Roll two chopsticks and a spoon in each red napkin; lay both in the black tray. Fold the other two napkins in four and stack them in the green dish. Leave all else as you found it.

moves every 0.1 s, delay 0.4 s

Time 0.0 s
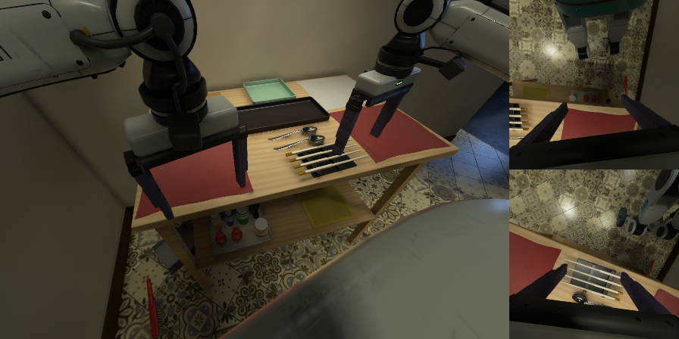C547 R566581349500600500413500450128e619534300 L478576303500600500414500450128e416516262 E470547

hold
B505500496
B516500485
B532499470
R500501502 B545498458
L500501502 B553498451
R501501500 B555498449
L501500500 B552498452
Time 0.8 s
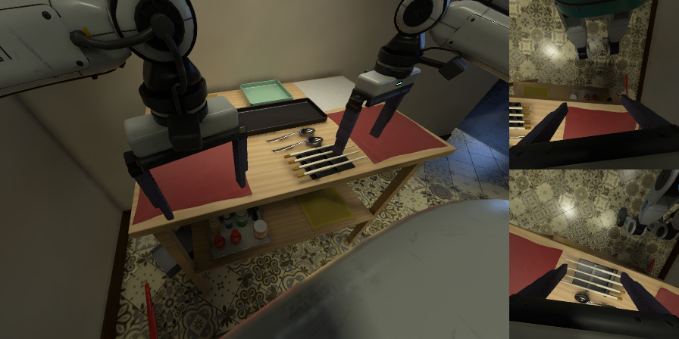C546 R566581349500600500414501450128e619534301 L478576303500600501413500450128e416516263 E470547

B543498460
B529499472
R500499499 B513499487
L500499498
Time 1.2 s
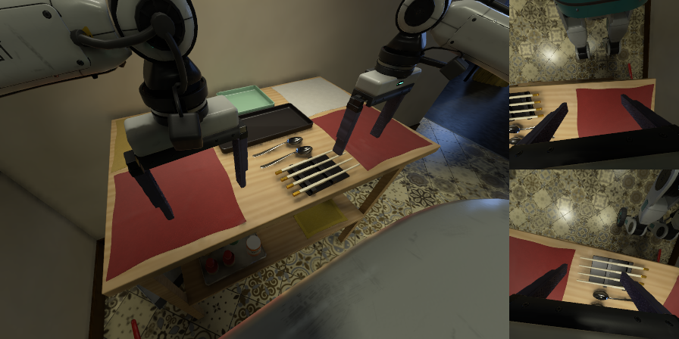C547 R566581348500600500413500450128e619534300 L478576303500600500414500450128e416516262 E470547

hold
hold
R499500501 L499500500
hold
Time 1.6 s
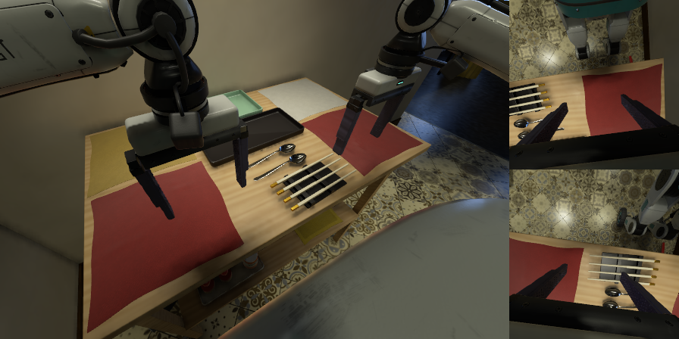C547 R566581349500600500414500450128e619534300 L479576303500600500413500450128e416516262 E470547

hold
hold
E505503
E522513
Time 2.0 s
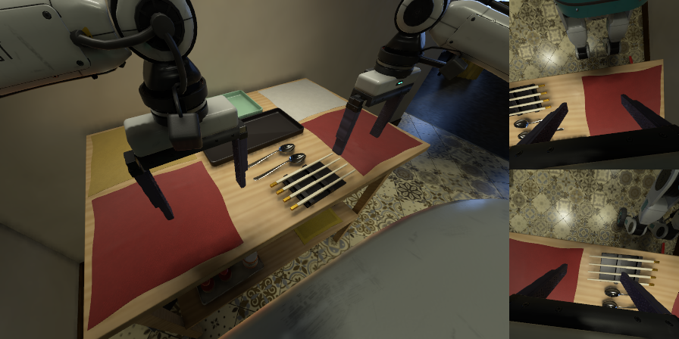C547 R566581349500600500414500450128e619534300 L478576303500600500413500450128e416516262 E470547

E542526
E552532
E542525
hold
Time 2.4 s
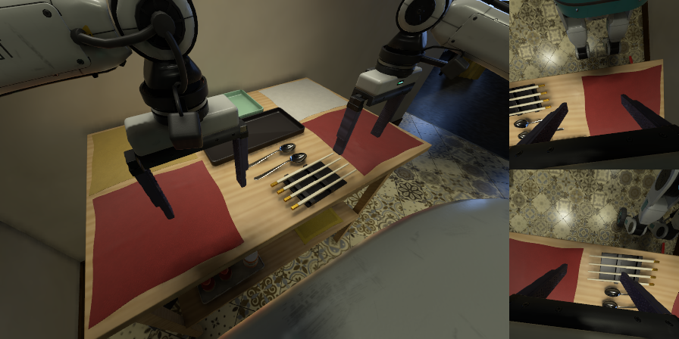C547 R569581347500600500412500452128e621533297 L480576304500600500412500452128e417516264 E472548

hold
hold
hold
hold
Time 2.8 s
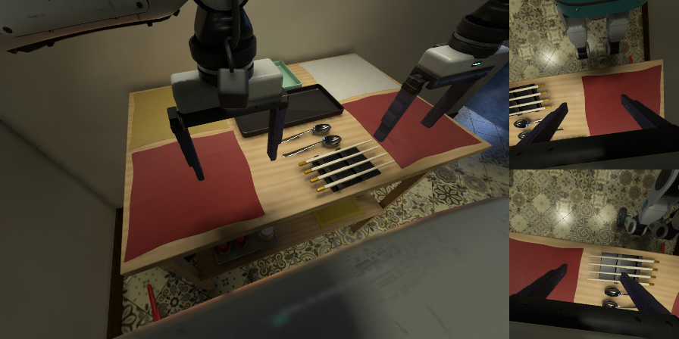C554 R588579335500600500405500468128e631531277 L493574308500600500405500468128e424514280 E482554

hold
R498501499500498500500 L496500498500502500500
R496502498500494500492 L492501496500505500492
R493503497500490500500 L486502493500510500500
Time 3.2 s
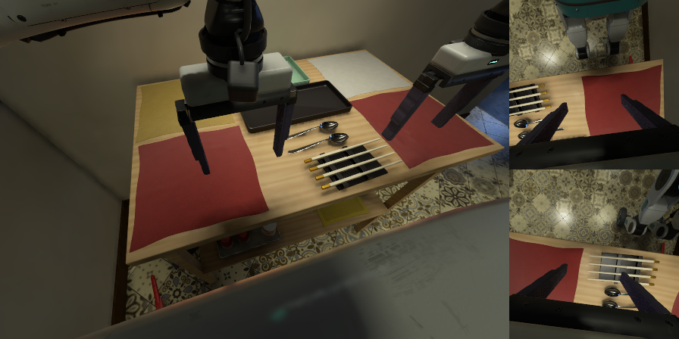C554 R590578333500600500405500470128e631531274 L495574308500600500405500470128e425513281 E483554

R491503496500486500485 L480502490500514500486
R489504495500484500500 L477502489500516500500
R489505495500483500479 L476502488500516500490
R489505495500483500500 L476502488499516500500
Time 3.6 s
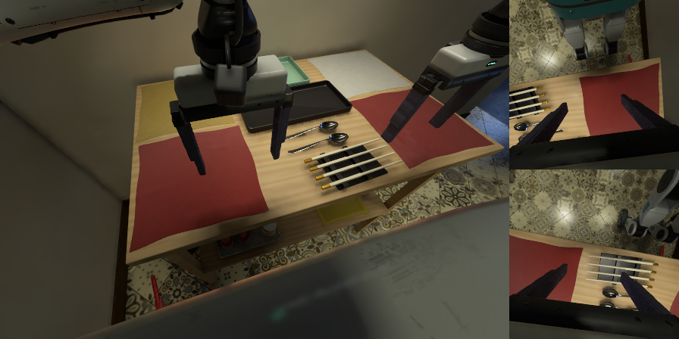C554 R588579332500600500407500462128e631531274 L491574306500600500402500478128e421514281 E483554

R489504495500483500493 L476502488499516500493
R489504495500483500500 L476502488500517501500
R489505495500483500494 L476502488500517501494
R489505495500483501500 L476502488499516500500
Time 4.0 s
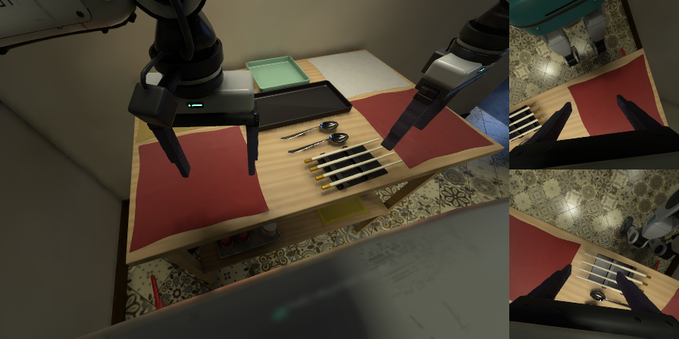C554 R584581330501600500420501440107e631531275 L481575301501600500400501502108e410516277 E483554

R489505495500483501493 L476503488499516500494
R489504495500483500500 L476503488500516501500
R489504495500483500493 L476502488500516501494
R489505495500483500500 L476502488500516500500
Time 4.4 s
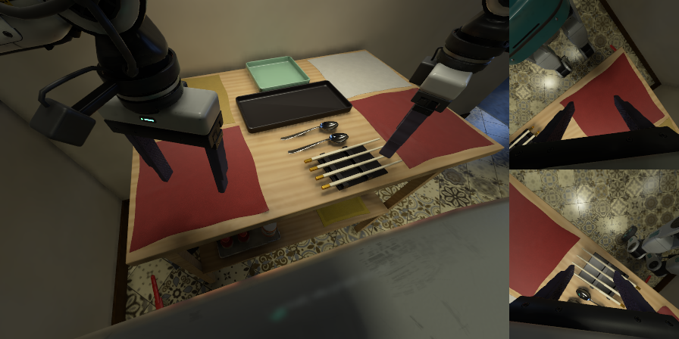C554 R579583328500600500438500422094e631530276 L471576296501600500404500527095e400519271 E483554

R489505494500483500494 L476502488499517500493e480503481
R489504494500484500500 L476502488499517500500
R489504495500484500493 L476502488500516500494
R489505495500483500500 L476502488500516501500
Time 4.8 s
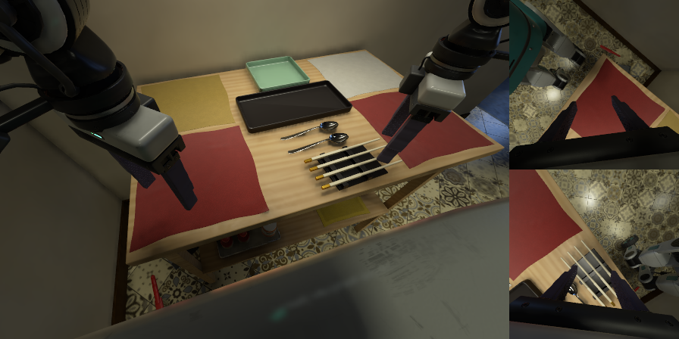C554 R574585326500600500460500408080e630529277 L460577291500600501413500550083e391523264 E483554

R489505495500483501494 L476502488500516501494
R489505495500483501500 L477502488500517500500
R489504495500484500493 L478502489499516500494
R491503496500487500500 L484501491499514501500e494532495
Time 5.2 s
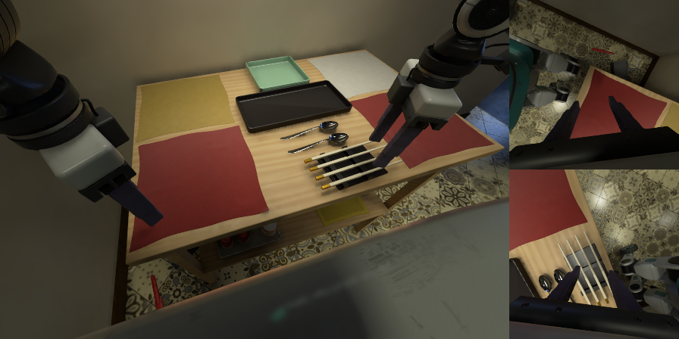C554 R570587324501600500481500402067e629528279 L451578286501600500426500568070e384524257 E483554

R494503497500490500500 L488501493500509501500e503558506
R495503498500492500500 L492502496e505548506
R495502498500493500500 L495501499e504519503
R496501498500495500500 L499500500
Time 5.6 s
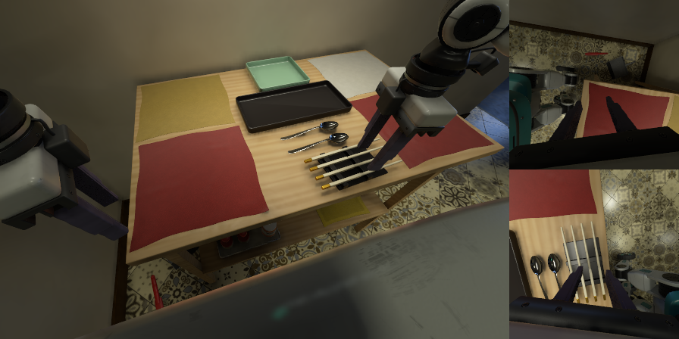C554 R565589322500600500508500400054e628526281 L441578281500600500447500585058e377532248 E483554

hold
hold
hold
R500501500500499500500
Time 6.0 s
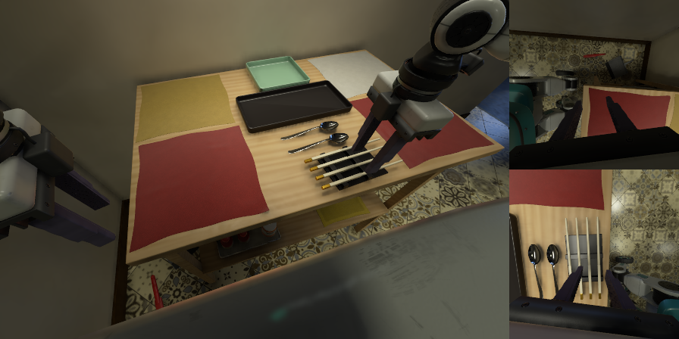C554 R563590321500600500518500402054e627526282 L438579280500600500450500586058e378544249 E483554

R500502500500498500497
R499504499500496500500
R498506499499495501500
R497506499499494501500
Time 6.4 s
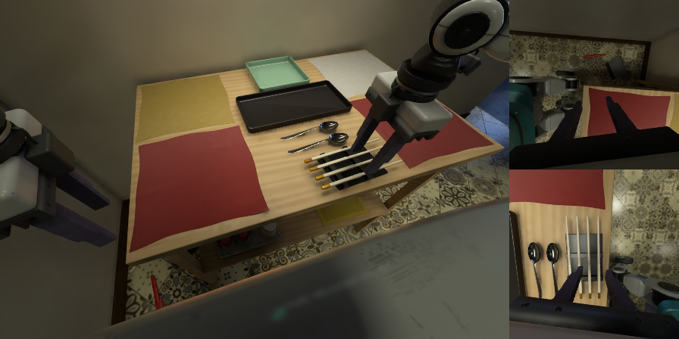C554 R563590320500600500519500402054e627525282 L438579280500600500449500586058e378544249 E483554

R497506499500494500496
R498506499500494500500
R498507499500494500500
R499510499500496500500
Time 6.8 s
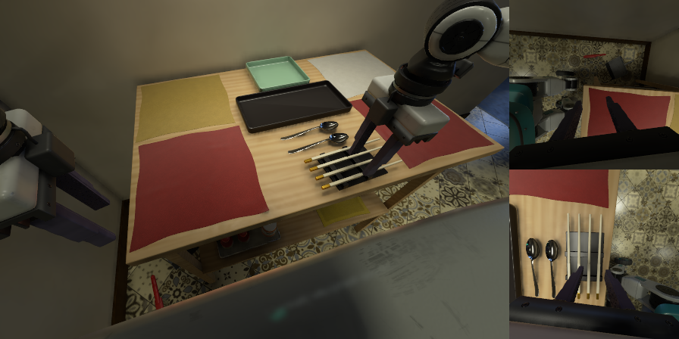C554 R562592320500600499527499404051e627526283 L438579280500600500449500586058e378544249 E483554

R499512499500497500500
R499514500
R500513500
R500510500
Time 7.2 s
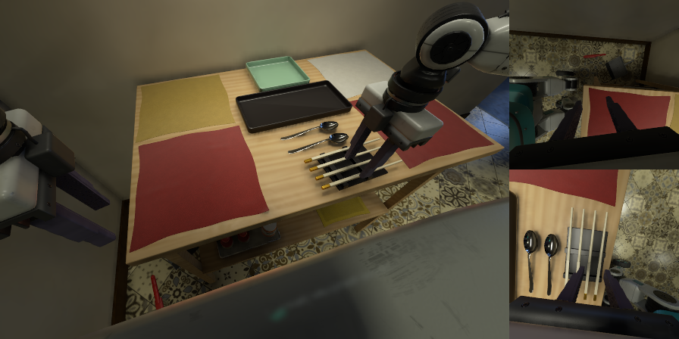C554 R561595320500600499534499406047e627526283 L438579280500600500449500586058e378544249 E483554

R500507500
hold
hold
hold
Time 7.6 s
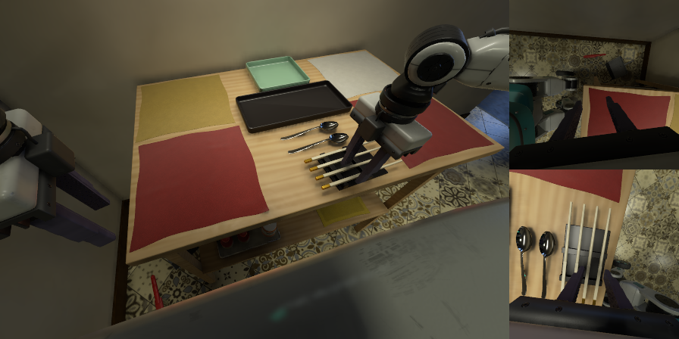C554 R561601319500600499536499407047e626527284 L439579280500600500449500586058e378544249 E483554

R500500500501501500495
hold
R500499501501500500495
R500499501500500500495
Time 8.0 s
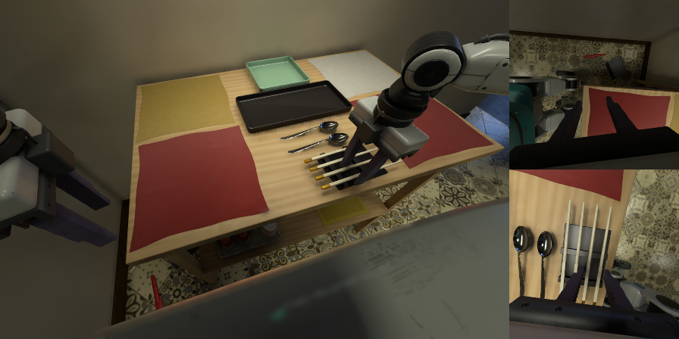C554 R561602320500600499536499407047e626527284 L439579280500600500449500586058e378544249 E483554

R500500500500500500495
hold
R500500500500500500495
R500500500500500500494
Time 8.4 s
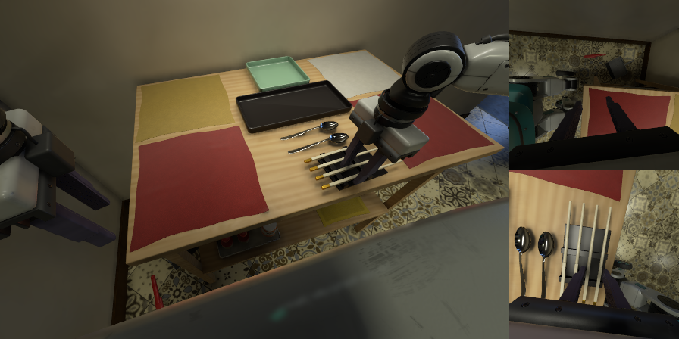C554 R561602320500600500535500406042e627527284 L439579280500600500449500586058e378544249 E483554

hold
R500500500500500500495
hold
R500500500500500500495
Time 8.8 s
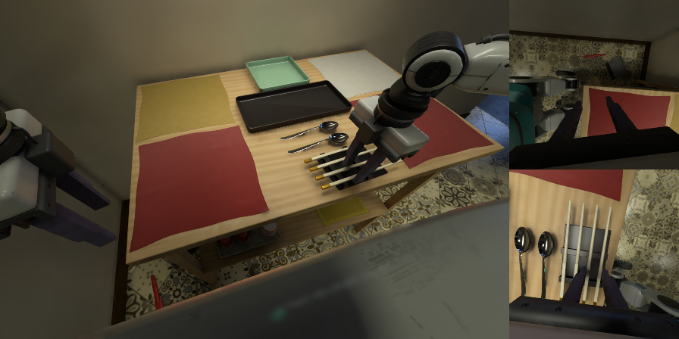C554 R561602320500600500535501406031e627527283 L438579280500600500449500586058e378544249 E483554

hold
R500500500500500500495
hold
R500500500500500500495
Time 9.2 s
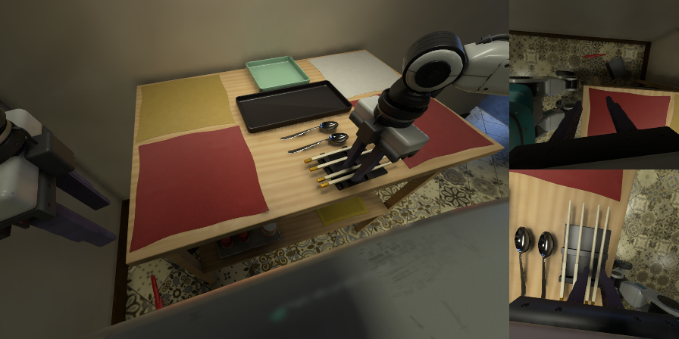C554 R561602320500600500535501406021e627527283 L438579280500600500449500586058e378544249 E483554

hold
R500500500500500500495
hold
hold
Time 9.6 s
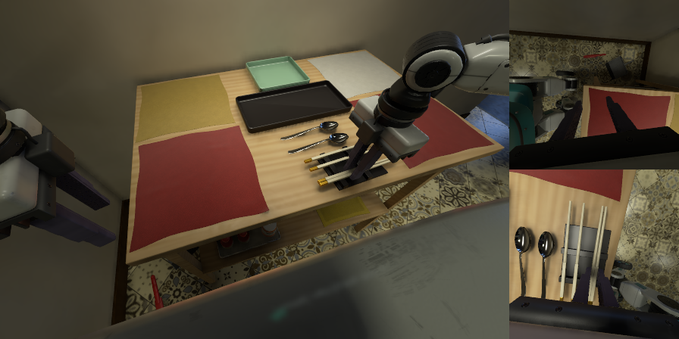C554 R561602320500600500535501406015e627527283 L439579280500600500449500586058e378544249 E483554

hold
R500500500500500500504
hold
hold
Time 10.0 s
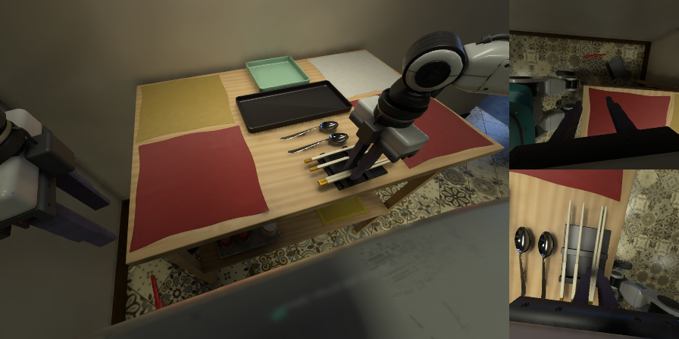C554 R561602320500600500535501406015e627527283 L439579280500600500449500586058e378544249 E483554

hold
hold
hold
hold
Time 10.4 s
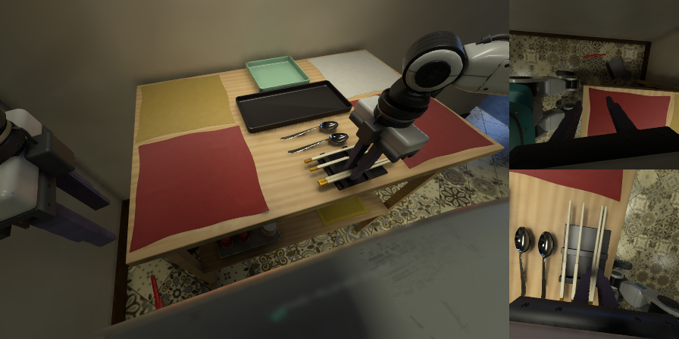C554 R561602320500600500535501406015e627527283 L439579280500600500449500586058e378544249 E483554

hold
hold
hold
hold
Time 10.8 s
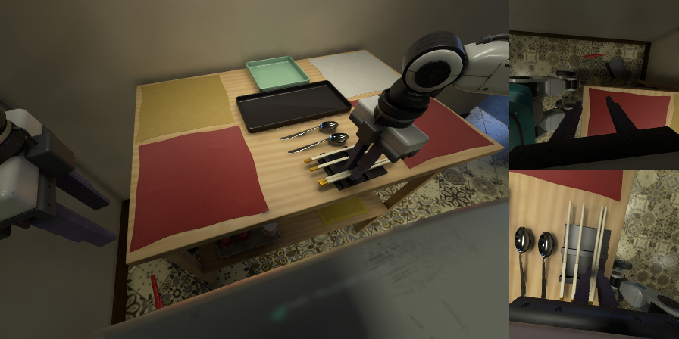C554 R561602320500600500535501406015e627527283 L439579280500600500449500586058e378544249 E483554

hold
hold
hold
hold
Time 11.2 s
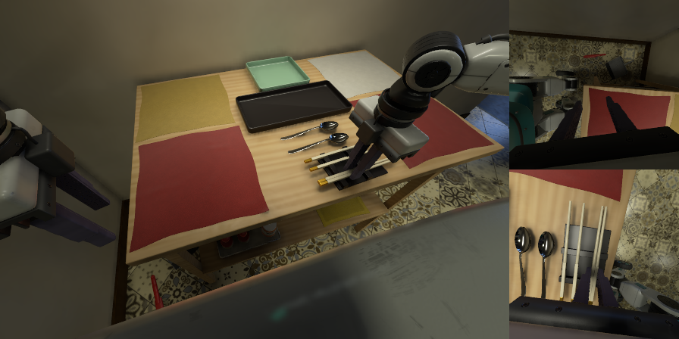C554 R561602320500600500535501406015e627527283 L439579280500600500449500586058e378544249 E483554

hold
hold
hold
hold
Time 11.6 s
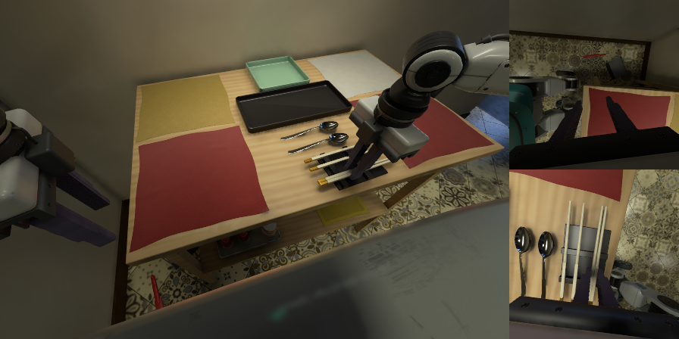C554 R561602320500600500535501406015e627527283 L439579280500600500449500586058e378544249 E483554

hold
hold
hold
hold
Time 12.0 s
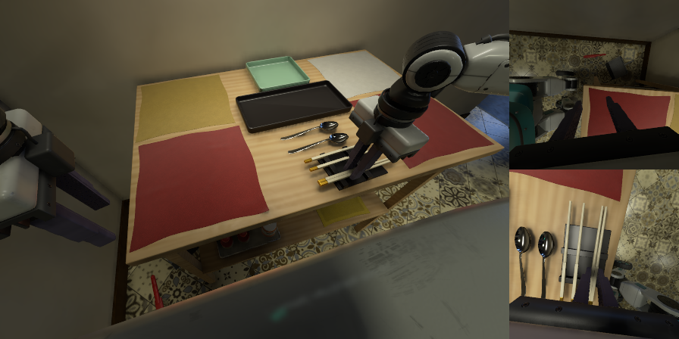C554 R561602320500600500535501406015e627527283 L439579280500600500449500586058e378544249 E483554

hold
hold
hold
hold
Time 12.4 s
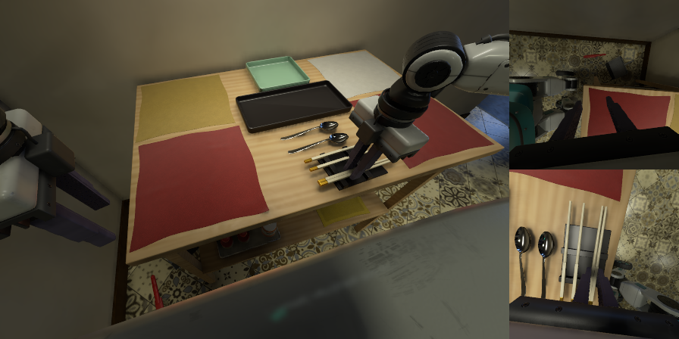C554 R561602320500600500535501406015e627527283 L439579280500600500449500586058e378544249 E483554

hold
hold
hold
hold
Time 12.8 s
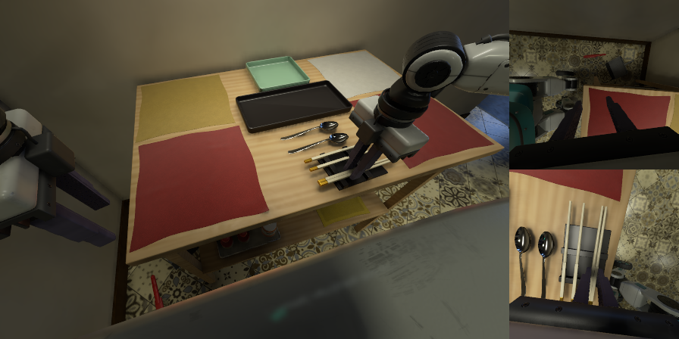C554 R561602320500600500535501406015e627527283 L439579280500600500449500586058e378544249 E483554

hold
hold
hold
hold
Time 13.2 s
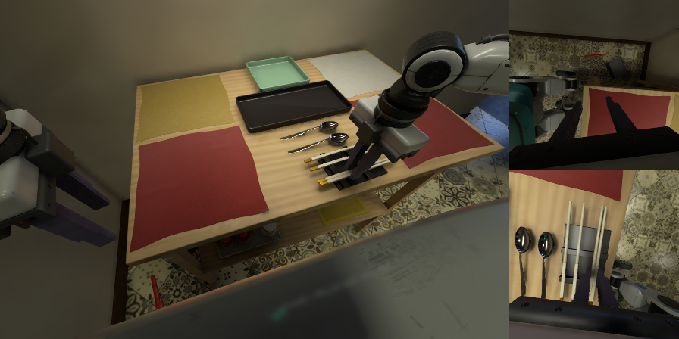C554 R561602320500600500535501406015e627527283 L439579280500600500449500586058e378544249 E483554

hold
hold
hold
hold
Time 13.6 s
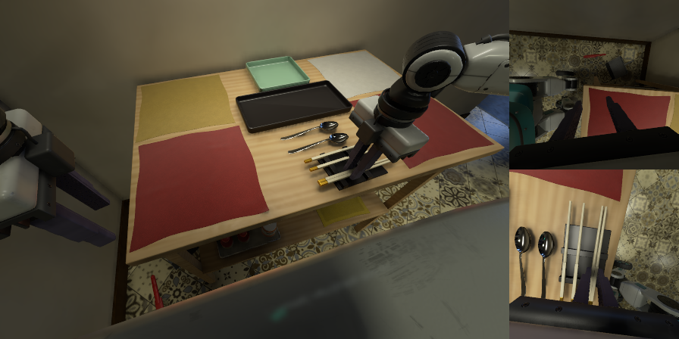C554 R561602320500600500535501406015e627527283 L439579280500600500449500586058e378544249 E483554

hold
hold
hold
hold
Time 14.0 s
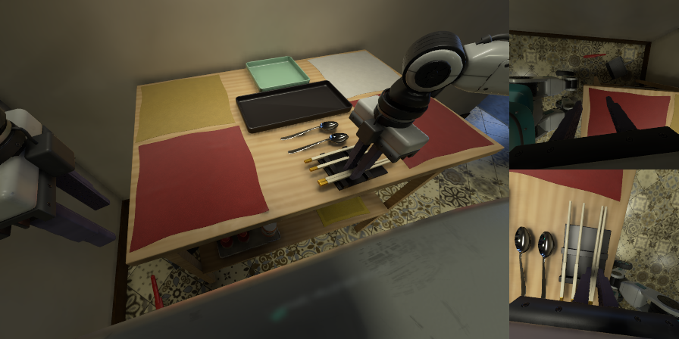C554 R561602320500600500535501406015e627527283 L439579280500600500449500586058e378544249 E483554

hold
hold
hold
hold
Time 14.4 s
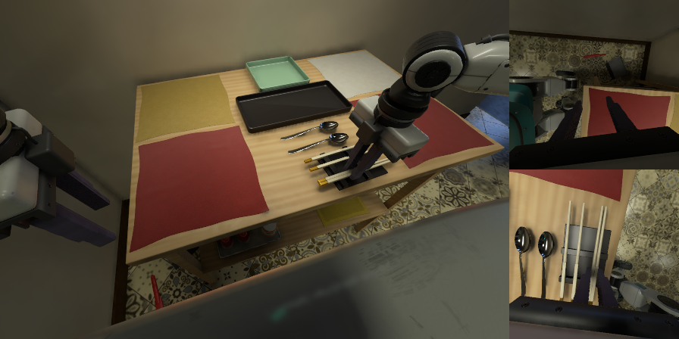C554 R561602320500600500535501406015e627527283 L439579280500600500449500586058e378544249 E483554

hold
hold
hold
hold
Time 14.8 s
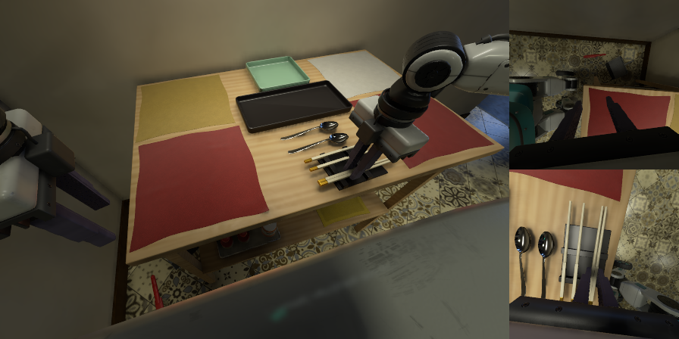C554 R561602320500600500535501406015e627527283 L439579280500600500449500586058e378544249 E483554

hold
hold
hold
hold
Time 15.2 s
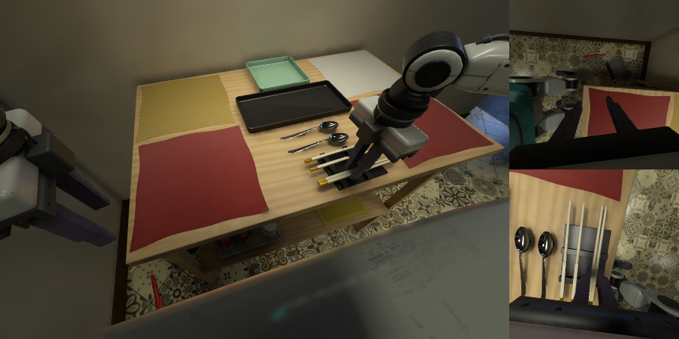C554 R561602320500600500535501406015e627527283 L439579280500600500449500586058e378544249 E483554

hold
hold
hold
hold
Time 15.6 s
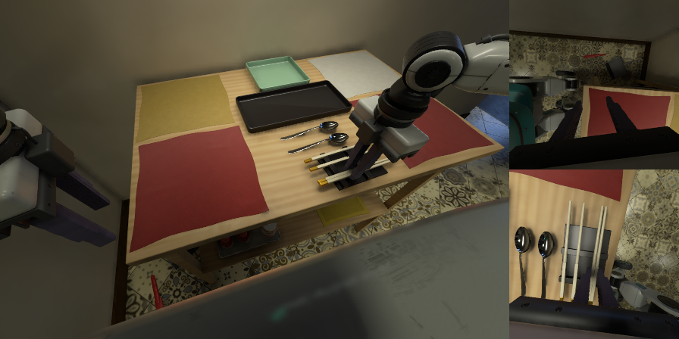C554 R561602320500600500535501406015e627527283 L439579280500600500449500586058e378544249 E483554

hold
hold
hold
hold
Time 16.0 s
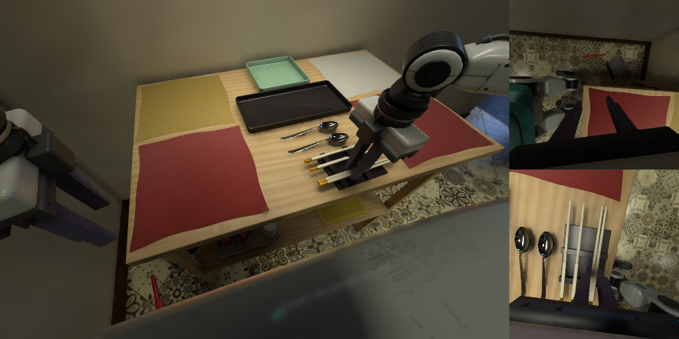C554 R561602320500600500535501406015e627527283 L439579280500600500449500586058e378544249 E483554

hold
hold
hold
hold
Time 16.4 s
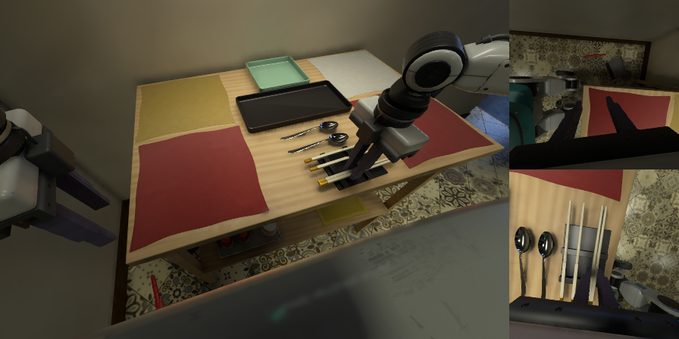C554 R561602320500600500535501406015e627527283 L439579280500600500449500586058e378544249 E483554

hold
hold
hold
hold
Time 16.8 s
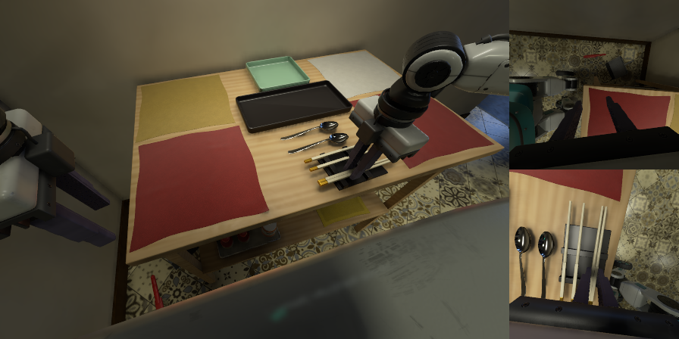C554 R561602320500600500535501406015e627527283 L439579280500600500449500586058e378544249 E483554

hold
hold
hold
hold
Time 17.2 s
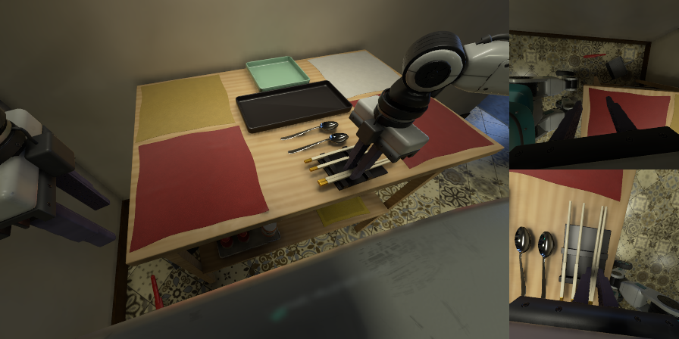C554 R561602320500600500535501406015e627527283 L439579280500600500449500586058e378544249 E483554

hold
hold
hold
hold
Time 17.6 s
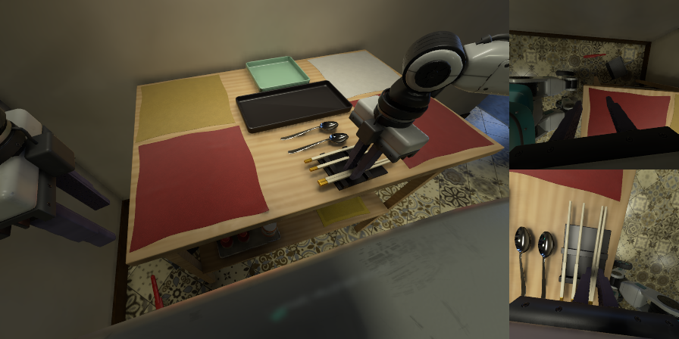C554 R561602320500600500535501406015e627527283 L439579280500600500449500586058e378544249 E483554

hold
hold
hold
hold
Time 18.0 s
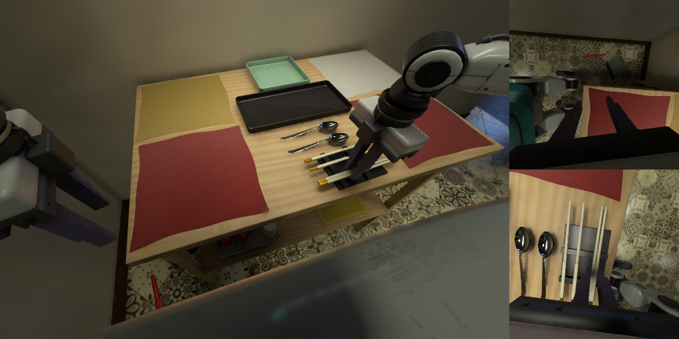C554 R561602320500600500535501406015e627527283 L439579280500600500449500586058e378544249 E483554

hold
hold
hold
hold
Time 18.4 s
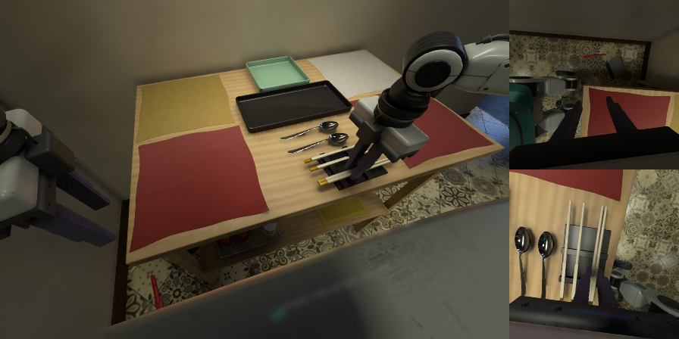C554 R561602320500600500535501406015e627527283 L439579280500600500449500586058e378544249 E483554

hold
hold
hold
hold
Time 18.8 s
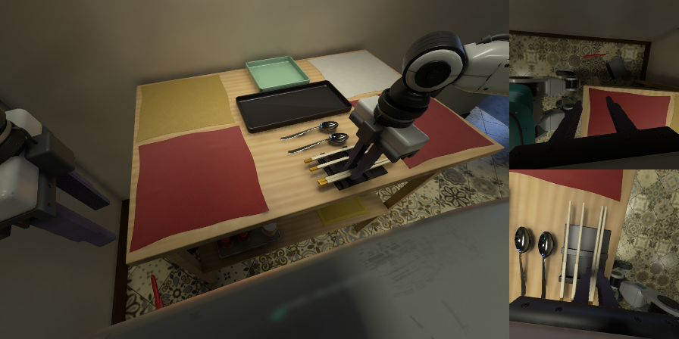C554 R561602320500600500535501406015e627527283 L439579280500600500449500586058e378544249 E483554

hold
hold
hold
hold
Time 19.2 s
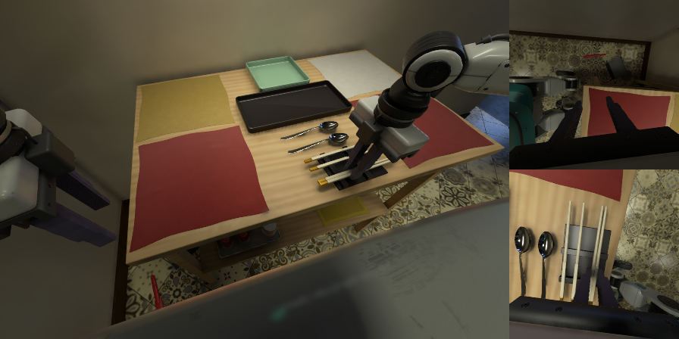C554 R561602320500600500535501406015e627527283 L439579280500600500449500586058e378544249 E483554

hold
hold
hold
hold
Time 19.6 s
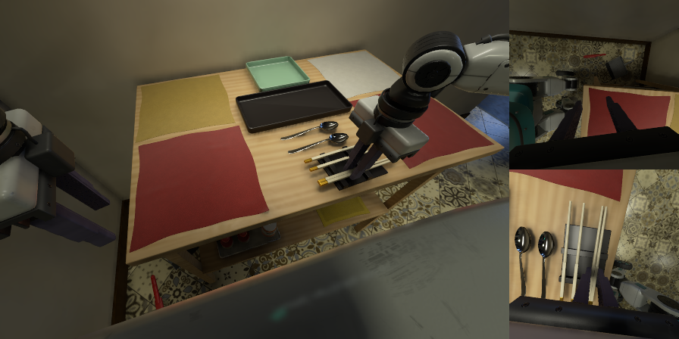C554 R561602320500600500535501406015e627527283 L439579280500600500449500586058e378544249 E483554

hold
hold
hold
hold
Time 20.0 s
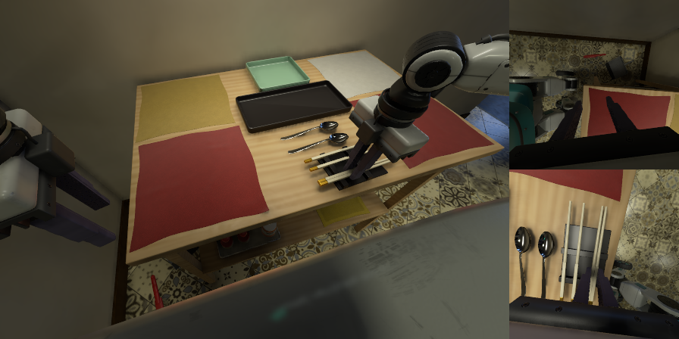C554 R561602320500600500535501406015e627527283 L439579280500600500449500586058e378544249 E483554

hold
hold
R500496500 L499500500500497500500
R500492500 L498501499500494500500e496494495
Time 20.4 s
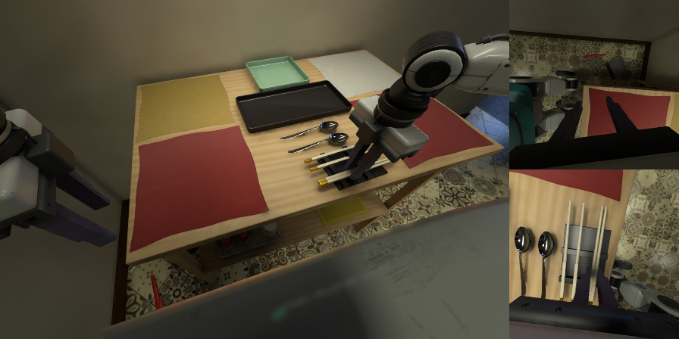C554 R561602320500600500535501406015e627527283 L439579280500600500449500586058e378544249 E483554

R497487500 L497502499500489500500e493488491
R494483499499500499500 L496502499500485499497e492486488
R489485499 L494502499500482499500e492483486
R483490499e490491514 L493503499500481500500e492482486
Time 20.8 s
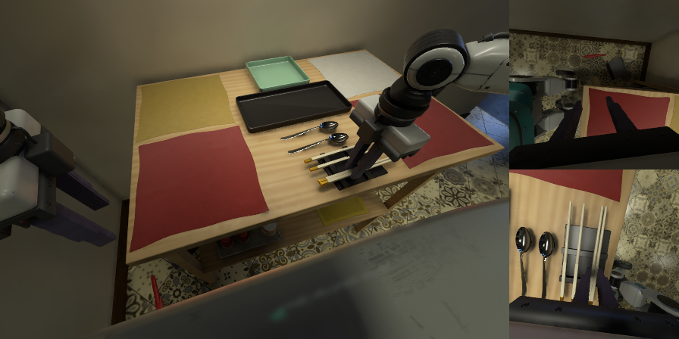C554 R561601320500600501535501406015e627527283 L438579280500600500447500585058e378544249 E483554

R478495500 L494503499500482500500
R475499499500501501500 L494503499500482500500
R473499499 L494502499500481500500
R474500499 L494503498500481500500
